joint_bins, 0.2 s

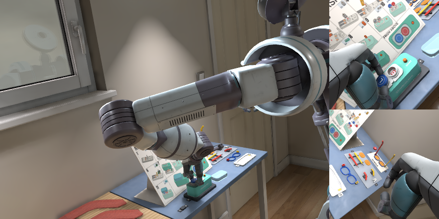R joints 8 44 26 120 66 -87 -19, 505 -472 224, 0 0 -100, 88 48 0, 2, tips 24 42 133, 27 75 135, 9 54 93. L joints 97 52 -126 132 13 -60 93, 482 133 66, 1 1 -100, -95 30 -1, 16, tips 24 -32 133, 26 -83 135, 9 -53 89. Torso joints 532. Base. Camera -361 1078 740, 69 -68 -24, -72 -68 -14

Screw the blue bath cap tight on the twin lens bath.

127 128 128 128 127 128 128 6 128 128 128 128 128 128 128 128 128 106 111 151 128 144 57 190 37 128 128 128 128 128 128 128 128 128 129 128 128 128
